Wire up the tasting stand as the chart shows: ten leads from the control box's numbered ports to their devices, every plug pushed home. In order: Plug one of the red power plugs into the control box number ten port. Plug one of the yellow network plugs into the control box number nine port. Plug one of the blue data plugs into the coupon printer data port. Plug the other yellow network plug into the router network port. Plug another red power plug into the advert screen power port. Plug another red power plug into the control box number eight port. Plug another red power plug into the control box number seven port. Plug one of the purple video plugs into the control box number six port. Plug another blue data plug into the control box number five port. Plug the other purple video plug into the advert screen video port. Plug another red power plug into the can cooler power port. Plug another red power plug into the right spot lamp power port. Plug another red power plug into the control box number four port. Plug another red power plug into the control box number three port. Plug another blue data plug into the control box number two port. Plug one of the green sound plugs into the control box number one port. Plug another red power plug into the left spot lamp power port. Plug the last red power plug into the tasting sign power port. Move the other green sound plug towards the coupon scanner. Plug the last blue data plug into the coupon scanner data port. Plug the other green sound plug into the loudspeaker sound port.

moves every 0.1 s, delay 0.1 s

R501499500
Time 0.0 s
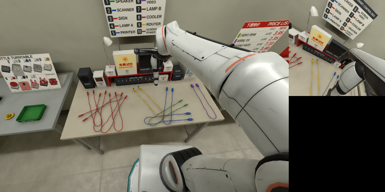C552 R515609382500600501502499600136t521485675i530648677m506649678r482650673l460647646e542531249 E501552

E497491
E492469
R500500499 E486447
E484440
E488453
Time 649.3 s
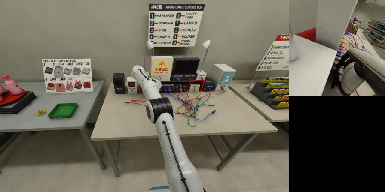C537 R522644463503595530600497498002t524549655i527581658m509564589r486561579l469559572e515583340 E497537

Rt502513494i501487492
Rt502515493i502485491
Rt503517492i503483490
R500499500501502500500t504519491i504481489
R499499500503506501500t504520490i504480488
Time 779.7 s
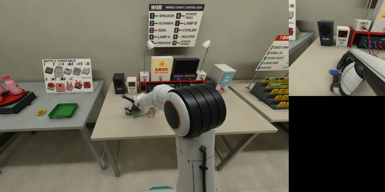C537 R466654416450586509518500598013t525543654i525591656m509562605r486557594l470555585e525542298 E497537

hold
R500499499
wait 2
R499500499t500502500i500498500
Rt500505500i500495500
R499501499
Ri501495500
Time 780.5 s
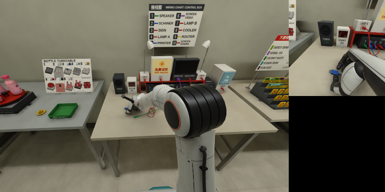C537 R466654416450586510518500598010t525544654i525589656m509562605r486557594l470555585e525542298 E497537

Rt500502500i501495500
hold
Rt499502500i500499500
Rt500500499i500499499l500500499
Rt500504498i501495497m500500496r500501497l500501497
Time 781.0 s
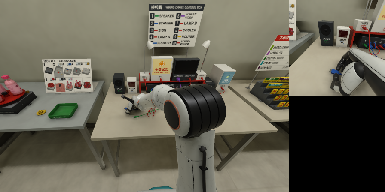C537 R466654416449586509518500598004t525548654i526583656m509562605r486557594l470555585e524542298 E497537

Rt500508497i501491496m500499495r500500496l501501496
Rt500509497i501491496r500500496l501501496
Rt500510497i501491497m500500495r500500496l501501496
Rm500500495r500500496l501501497
Ri502490496r500501496l501501497
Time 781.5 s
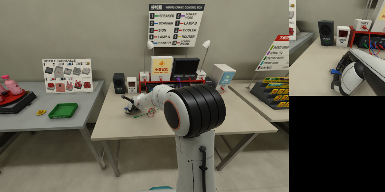C537 R466654416450586509518500598002t525549653i526582655m509561600r486557589l470557580e524542298 E497537

Rt501510496m500500496r500501496l500501497
Ri502490495m500500496r500501496l500501497
hold
R501499502m500501496r499501497l500501497
R503496511500501502500
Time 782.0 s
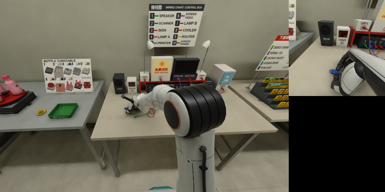C537 R466654416450586509518500598002t525549654i526582656m509561593r486558583l470558575e524542298 E497537

R505493520499502504500
R505492521496503505500t500509497i501491496m500502499r500502498
R506493518493503506500t500506499i501494498m500502499
R505494515491504506500t500505499
R504495514489504506500t500507498i501493497
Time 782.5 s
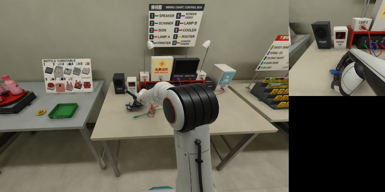C537 R467652424444583506522508597003t525549654i526582656m509564589r486560580l469559573e525545304 E497537

R503495512489504504500t501508497i502491496
R504495512490505503500t501510496
R503494512490506501500t501511496i502489495
R502495512489507499500t501512495i501488494
R502495512490509497500
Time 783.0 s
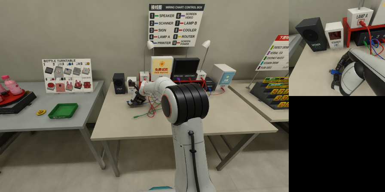C537 R469650431439579495530529591003t524549654i526582657m509564589r486560579l469559572e525549312 E497537

R502496511491510495500
R501495511493511494500
R500495511494512493500
R499496510494513492500
R499496509496514491500
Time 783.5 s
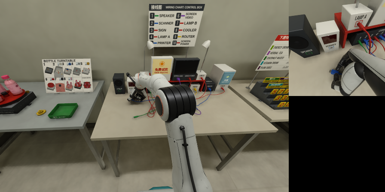C537 R470648438444583494550540577003t524549654i525582657m509564589r486560579l469559572e521555318 E497537

R500496509498515491500
R499496509499516491500
R499497508500516491500
R498497507502516490500
R498498506504516491500
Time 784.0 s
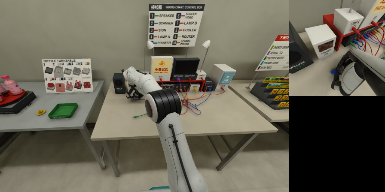C537 R472646444458590506577532556003t524549654i525582657m509564589r486560579l469559572e513562323 E497537

R497499506505516491500
R498499506506516491500
R497499505508515492500
R498499505509515493500
R498500505509515493500
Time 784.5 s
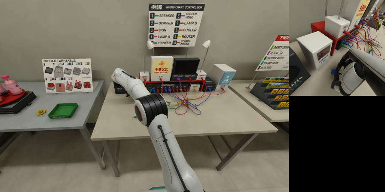C537 R472645449477594527594514531003t524549654i525582657m509564589r486560579l469559572e504570327 E497537

R497501505510514494500
R497501506511513494500
R498500509511512495500
R499501510510510497500
R500501505506505499500
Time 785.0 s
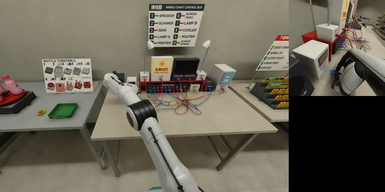C537 R472644455496587548600501506003t524549654i525582657m509564589r486560579l469559572e496581330 E497537

hold
Rt502508497i502491496r499501499
R500499499500500500500t501505498i501494497
hold
hold
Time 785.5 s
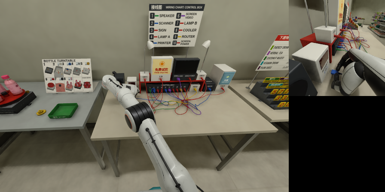C537 R472645457500585553600499502003t524549654i526582657m509564589r485561579l469559572e494584331 E497537

R501499503500502500500t501507498i501493497
R501498506500504500500t502509496i502490495r500501500
R501499507501504500500t502510496i502489495
R501499506501504500500i502490495
R501500504
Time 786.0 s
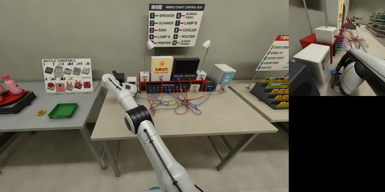C537 R472644459502585553600499497003t524549654i526582657m509564589r486561579l469559572e493592334 E497537

R501500504i502489495
R501498504i502490495
R501499503
R501500503t502511496i502488494
Rt502513495i502487493e498523503
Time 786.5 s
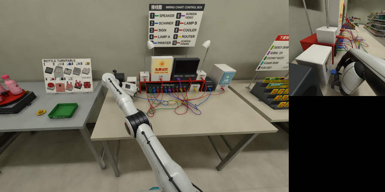C537 R472644461503585553600500495003t524549654i526582657m509564589r486561579l469559572e491604338 E497537

Rt503515494i503485492
Rt503517492i503483490
R502500500t504518491i504481489
Rt504519491
Rt504521490i505478487
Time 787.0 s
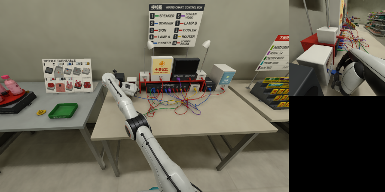C537 R472644462503584554600500495002t523549654i525582657m509564589r486561579l469559572e491609339 E497537

Rt504523489i504477486
hold
hold
Ri505476485
hold
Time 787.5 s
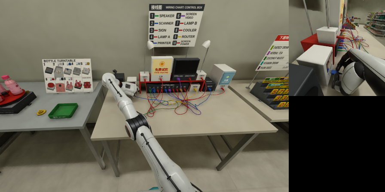C537 R472644462503584554600500495002t523550654i526582658m509564589r486561579l469559572e491610339 E497537

hold
R501500497e502479495
R501500492t505522489i505477486
R502500488
R502499486t504521490i505479487
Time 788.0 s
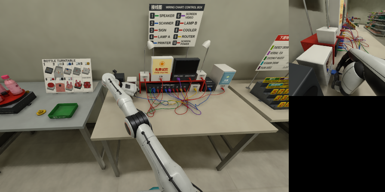C537 R472644461503584554600499495002t524550654i525582657m509564589r486561579l469559572e491601337 E497537

R502498487t503517492i503483490m500500499r500500499l500501499
R502497489t503519491i504481488
R502499493t504521490i505479487
Rt504519491i504481488
hold
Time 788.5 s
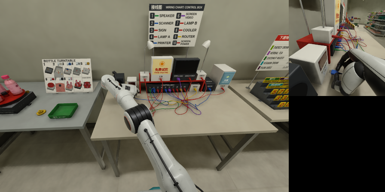C537 R472644456503584554600499495002t524550654i526582657m509564588r486561579l468560572e493587332 E497537

Rt503516492i503483490
Rt502512495i501487493r500501499
Rt502510496i501489494
R501499498
R502499497r499500500 B501501500
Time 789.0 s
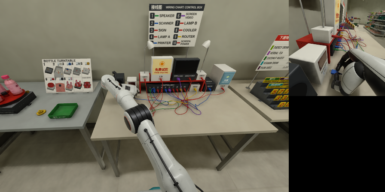C537 R472645456503584554600499495002t525549655i527582657m509564588r486562578l468560571e493588332 E497537

R503498496 B503501500
R504498495 B505502500
R505498493 B507504500
R506499491 B508505500
R507499489t502511495i502488493m500500501r500500501l501499501 B510506500
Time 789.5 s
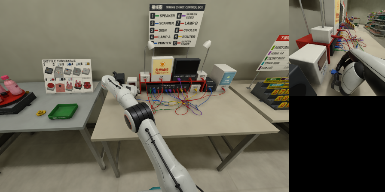C537 R473645454503584554600499495003t525549655i526582657m509564588r485562578l468560571e494583331 E497537

R508498488500501500500t502514494i503486492 B511506500
R508498487t502516493i503484491 B512507500
R509499486t502518491i503482489 B513507500
R509499486t503520490i503480488 B514508500
R510498486 B514508500
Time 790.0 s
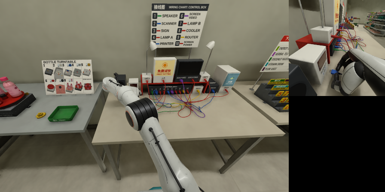C537 R477645448503584554600499495002t524549655i525582657m509564589r485561579l469559572e497574326 E497537

R509498486 B513508499
R509498487t503522489i503478486 B512507499
R508499488 B512506500
R508499489 B511506500
R507499490t503520490i504480488r500500499 B510506500
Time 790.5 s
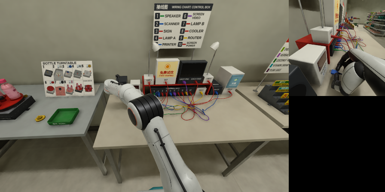C537 R482644441503584554600499495002t524550655i526582657m509564589r485561579l469559572e500566321 E497537

R506498491t503518491i504482489 B508505500
R504498493t503520490i504480488 B506503500
R503499495 B504502500
R502499497t503517492i501482489
Rt502513495i499486492m500500498r500501498l500501499
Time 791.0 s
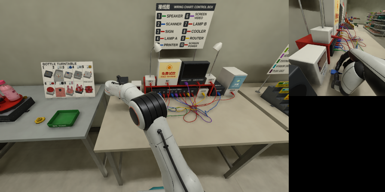C537 R484644437503584554600499495002t525550654i529582657m509564589r486561579l469559572e502562318 E497537

Rt502510496i498489494r500501499
Rm500500499
Rm500500501
hold
hold
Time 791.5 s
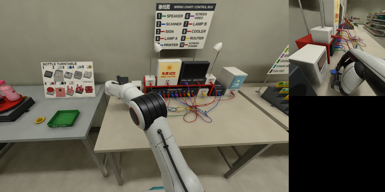C537 R484645437503584554600499495002t525549655i526582657m509564588r486562578l468560571e502562318 E497537

R501499502500499500500
R500499504t502510496i501490495r500500501l501499501
R500499505500499500500
R500499505500498500500
R500498505500498501500
R500498505500498501500t501509496
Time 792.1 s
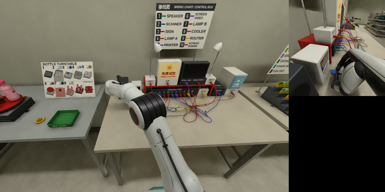C537 R484645440503585553600499497002t525549655i525582657m509564588r486562579l468559572e502563319 E497537

R500498504
R500499504
R500499503
R501499503
R501499503
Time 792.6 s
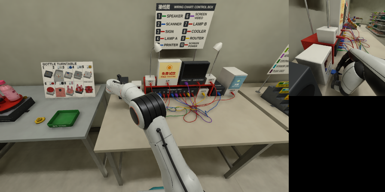C537 R483645442501585553600500499003t525549655i526582657m509564588r486562579l468559572e502564320 E497537

R501499503
R500499503t502511495i502488494m500500501
Rt503513494i503487492
Rt503515493i503485491
Rt503517492i503483490
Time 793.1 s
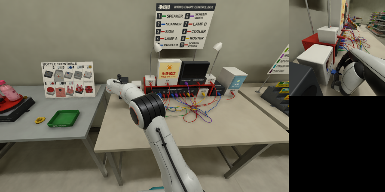C537 R483645444501585553600500499003t524549654i525582657m509564589r486562579l468559572e501565322 E497537

Rt504518492i504481490
Rt504519491i504480489
hold
Ri497480488
hold
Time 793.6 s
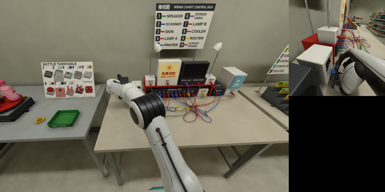C537 R483645444501584553600500498001t524551654i531581657m509564589r486562579l468559572e501565321 E497537

Rt505521490i501477486
Rt505522488i502477485
Rt506523488
R500499501
R499498503500501500500i503476485
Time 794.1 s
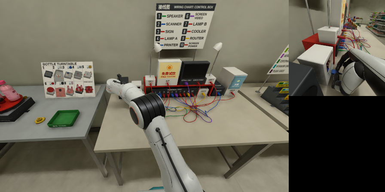C537 R483645444501585553600500499002t524550654i527582657m509564589r486562579l468559572e501565322 E497537

R499498505
R499498507500501500500
R499498508
R499498509
R499499508
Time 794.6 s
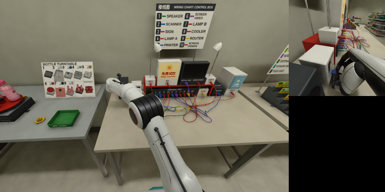C537 R483644445502585553600500497002t523550654i527582658m509564589r486562579l468559572e500568324 E497537

R499499509t505523488
hold
hold
R500499502t506520490i504478487
R501499499500500500500t502509496i501489495
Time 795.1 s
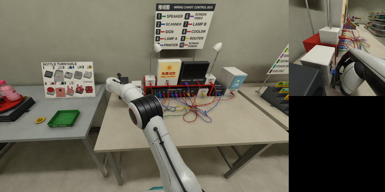C537 R483644446502585553600500496002t521551654i526583658m509564589r486562579l468559572e500569324 E497537

R501500498t501500500i501500500
Rt500499500i501501500
Rt500498500i501502500
Rt500498500i500502500
R501499499t500496500i499504500
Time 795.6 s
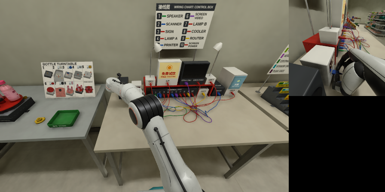C537 R483644446502585553600500496004t521549654i526584658m509564589r486562579l468559572e500568323 E497537

Rt502492500i499508499m500498507r500497504l501498505
Rt503494501i499506499m500497510r500498504l501498504
Rt503498501i499503499m500498511r500497509l501497508
R501498498t502504500i499499499m499500510r500498511l501498509
R501492494t501507499i500496499m500500505r500498508l501499507
